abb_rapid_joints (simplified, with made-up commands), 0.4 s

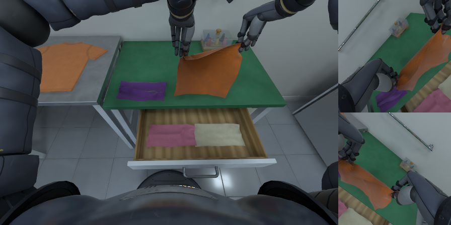R joints 84 55 -52 108 76 -94 42, 530 -238 1026, -6 8 -99, 99 14 -5, 0, tips 13 43 123, 21 48 125, 7 51 126, -13 47 122, -27 49 109. L joints 108 12 -86 89 81 -86 67, 529 -53 1005, -14 3 -99, -97 20 14, 0, tips 19 -50 119, 22 -56 127, 5 -39 121, -12 -47 122, -28 -83 110. Torso joints 566. Base. Head 0 57. Camera 120 0 1264, 54 0 -84, 0 -100 0
T_ROB_R: MoveAbsJ [83.6,54.7,-52.0,108.5,76.5,-93.8,41.6], v10, fine, tool0;
T_ROB_R: g_MoveTo 0.0;
T_ROB_R: Set_thumb [12.5,43.1,122.8];
T_ROB_R: Set_index [21.3,48.5,125.1];
T_ROB_R: Set_middle [6.6,50.8,125.8];
T_ROB_R: Set_ring [-12.6,46.9,121.9];
T_ROB_R: Set_little [-27.3,48.9,109.3];
T_ROB_L: MoveAbsJ [107.7,12.1,-86.2,89.3,81.0,-85.9,66.6], v10, fine, tool0;
T_ROB_L: g_MoveTo 0.0;
T_ROB_L: Set_thumb [18.6,-50.3,119.4];
T_ROB_L: Set_index [21.6,-56.4,127.3];
T_ROB_L: Set_middle [5.0,-38.5,120.6];
T_ROB_L: Set_ring [-12.2,-47.2,121.9];
T_ROB_L: Set_little [-27.6,-83.3,109.7];
Set_torso [566.5];
Set_base [0.0,0.0,0.0];
Set_head [-0.1,57.4];

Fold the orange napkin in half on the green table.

T_ROB_R: MoveAbsJ [87.1,51.3,-53.5,104.6,78.4,-99.3,35.1], v40, fine, tool0;
T_ROB_R: Set_thumb [20.7,79.4,100.8];
T_ROB_R: Set_index [18.3,25.6,113.4];
T_ROB_R: Set_middle [4.8,37.4,118.5];
T_ROB_R: Set_ring [-12.6,46.8,121.9];
T_ROB_R: Set_little [-27.6,49.1,109.3];
T_ROB_L: MoveAbsJ [106.7,12.5,-86.8,91.2,80.0,-85.4,68.1], v40, fine, tool0;
T_ROB_L: Set_thumb [20.8,-73.6,104.2];
T_ROB_L: Set_index [18.6,-25.1,112.5];
T_ROB_L: Set_middle [4.9,-36.1,118.5];
T_ROB_L: Set_ring [-12.2,-47.1,121.9];
Set_base [-0.2,0.0,0.0];
